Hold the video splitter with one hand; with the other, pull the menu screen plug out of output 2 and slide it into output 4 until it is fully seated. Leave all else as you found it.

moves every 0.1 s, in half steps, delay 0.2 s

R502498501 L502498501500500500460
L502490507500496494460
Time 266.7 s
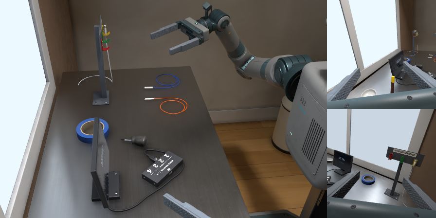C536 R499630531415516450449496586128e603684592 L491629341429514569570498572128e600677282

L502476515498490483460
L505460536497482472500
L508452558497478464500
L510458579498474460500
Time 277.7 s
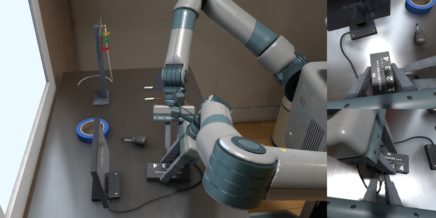C536 R511688439499585447400500500018e533585543 L503687426450587501501500600060e534600345

R503498521504502499500
R502498525
R501500527
R501500527
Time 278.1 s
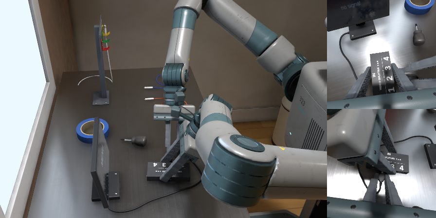C536 R511688440499585447400499501018e534584544 L503686427450587501501500600060e534600346

R501498519
hold
R503498505498498501500 L502498499502502501500
R503498503
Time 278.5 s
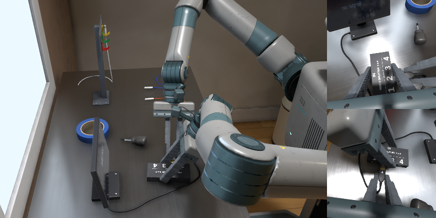C536 R511688444499586448400500501018e536585547 L503687426450587499501501600060e534600346

R503498503
R503498503498500499500 L502498499502500501500
R502498501
hold
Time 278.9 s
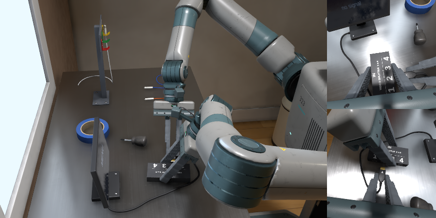C536 R511688445499585447400499501018e536586549 L503687426450587501502501600060e534600345

hold
R502498499
hold
R498498499
R487498501
R471498501
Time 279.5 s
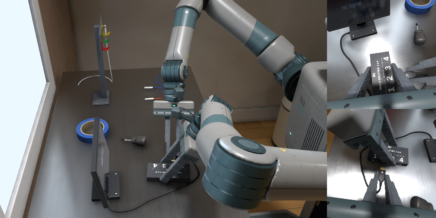C536 R511688446500585447400500501018e536587550 L503687426450587501502500600060e534600345

R454498500
R447498498502502501500
R445498496
R454496492
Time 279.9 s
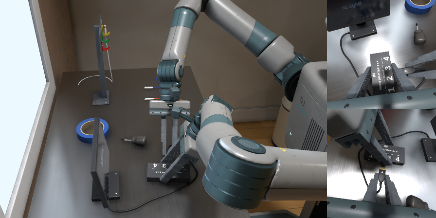C536 R507688446500585447400500501018e535589551 L503687426450587501502500600060e534600345

R469496486
R482496483
R492498481
R498498485
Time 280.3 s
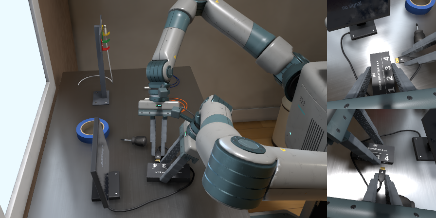C536 R498688445499585447400500502018e532592549 L503687426450587501502500600060e534600345

R501498490
hold
hold
L502498499
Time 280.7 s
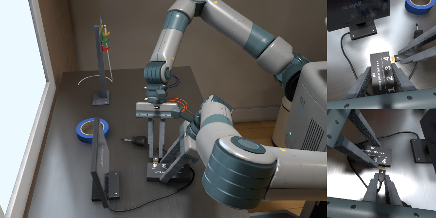C536 R497688442499585447400500502018e531592546 L503687426450587501502500600060e534600345

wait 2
R501498498
R501500498498498499500
R501500496
R502498494
R501496490 L502498501
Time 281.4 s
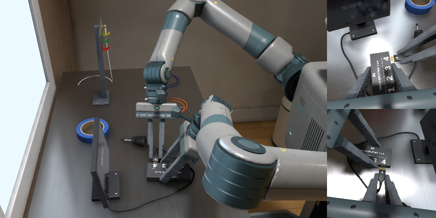C536 R497688442499585447400500501018e531592546 L503687426450587501502500600060e534600345

R501496488
R501498488 L503498505502502501500
R502498486498500501500 L502498507504504499500
R502498484 L503498511504506499500
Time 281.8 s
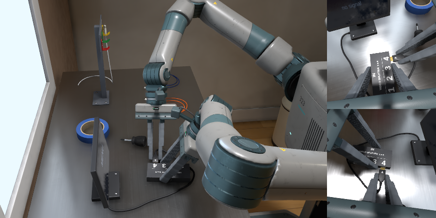C536 R497688441500585447400500501018e530593546 L503687426450587501501500600060e534600345

R503496482496500501500 L503498513506506500500
R503496480 L504498516506508500500
R502496476494500500500 L503498519
R502496476
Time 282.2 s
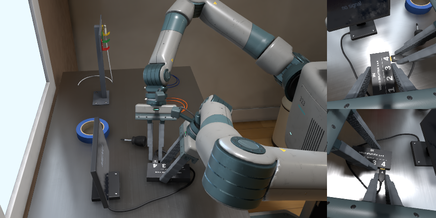C536 R497688440499585447400500501018e530592545 L503687426450587501502500600060e534600345

hold
R502496484496498501500 L503498513
R503496488498500501500 L504498509504504501500
R502496492500500500500 L503498503502502501500
R503498497 L502498499500500500500
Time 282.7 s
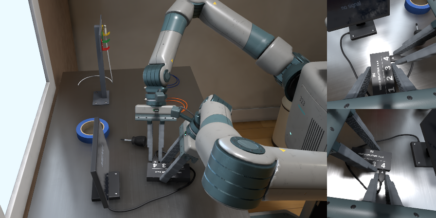C536 R497688439500585447400500501018e529592544 L503687426450587501502500600060e534601345

R502498499
L502498499
hold
hold
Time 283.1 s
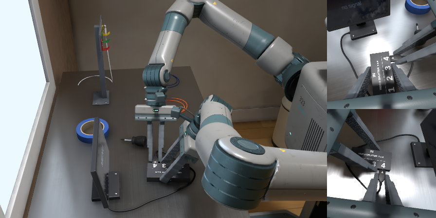C536 R497688439500585447400500501018e529592543 L503687426450587501502500600060e534601345

R502498499500500500510
R502498499500500500509
hold
hold
R503492503
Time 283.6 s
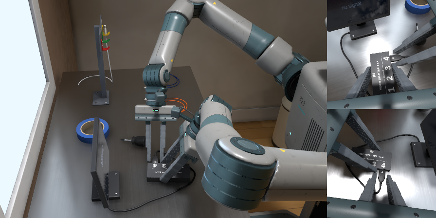C536 R497688439500585447400500501027e529592544 L503687426450587501502500600060e534601345

R502482509
R502466517
R503448528
R504448526
R504464518
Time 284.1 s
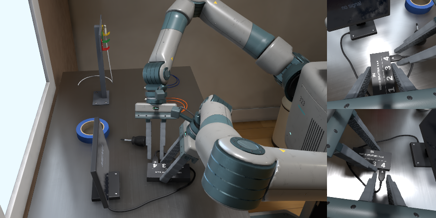C536 R497686440500585447400500501027e531592545 L503687426450587501502500600060e534601345

hold
hold
hold
hold
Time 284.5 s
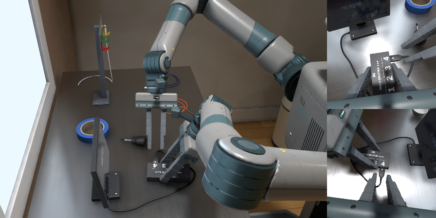C536 R497679444500585447400500501027e534590549 L503687426450587501502500600060e534601345

R502462515
R502424532
R503392544e545480547 L501498498500490500500
R504384549e548480546 L498498499500480500500
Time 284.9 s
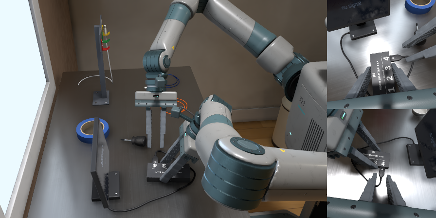C536 R497677445500585447400500501027e535590550 L503687426450587501502500600060e534601345

R504384549e545482541 L496498499500468500500
R504386549502500501500e545482535 L494498500500460500500
R502384548 L492498498500454500500
R504386547 L492498498500452500500e488496555
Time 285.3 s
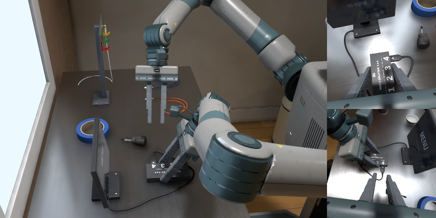C536 R497658453499584446400500501027e543586558 L502687426451587495490500599060e533600348

R503392542 L494498498499452502500
R504404538 L496498499499454502500
R504424530 L496498501500454500500
R503444521 L496500501500452500500
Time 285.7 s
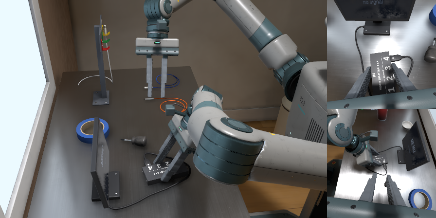C536 R497640461499585447400500501027e551582563 L501687426454587482464500593060e531599357

R501466511 L496498501500452500500
R503484505 L498498501500454500500
L498498499500460500500
L500498500500468500500
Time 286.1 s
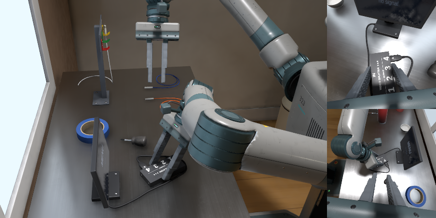C536 R497631465499585447400500501027e554580564 L499687426460587470440500580060e530600365

L502498501500478500500
hold
hold
hold
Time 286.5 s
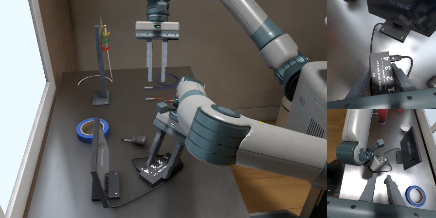C536 R497631465499585447400500501027e554579564 L499687426466587464427500569060e529601370

L502498499500500500500
hold
hold
hold
L502498499500500500500
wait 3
R502498499500500500532 L504498499500500500518
hold
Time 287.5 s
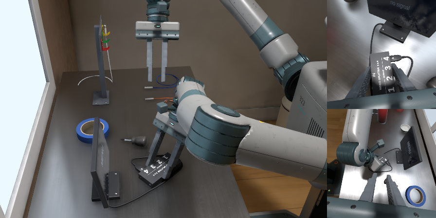C536 R497631465499585447400500501027e554579564 L498687426465586463427500569060e529601370

hold
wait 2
L506490502500498500500
L511476507502498499500
L517446513
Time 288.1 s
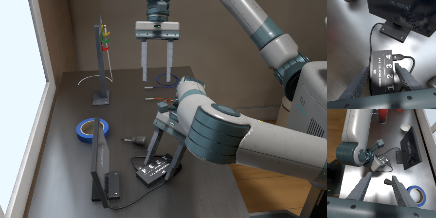C536 R497631465499585447400500501059e554580564 L498687426465586463427500569078e529601370

L522414520
L525392521
L523386523
L519408515
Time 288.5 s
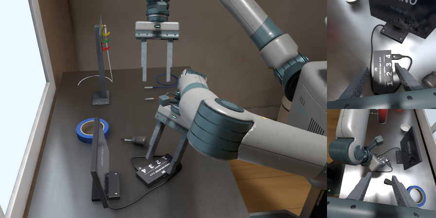C536 R497631465499585447400500501059e554580564 L500679428466587464427500568078e530597371

hold
L506476502
L502494499
hold
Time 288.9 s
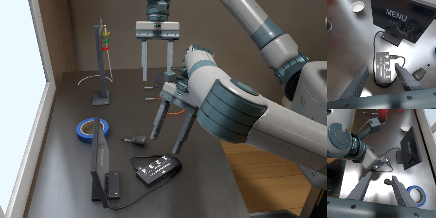C536 R497631465499585447400500501059e554580564 L504664431466587464427500568078e534589372

hold
hold
hold
hold
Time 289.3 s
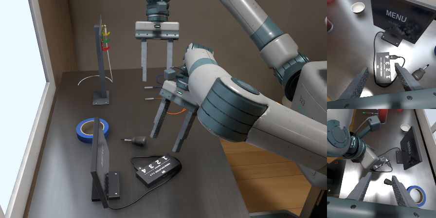C536 R497631465499585447400500501059e554580564 L504663431466587464427500568078e534588372

hold
hold
hold
hold
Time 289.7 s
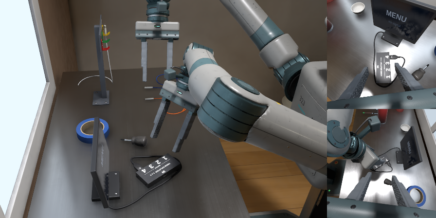C536 R497631465499585447400500501059e554580564 L504663431466587464427500568078e534588372

hold
hold
hold
hold
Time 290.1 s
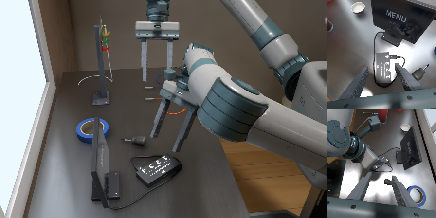C536 R497631465499585447400500501059e554580564 L504663431466587464427500568078e534588372

done
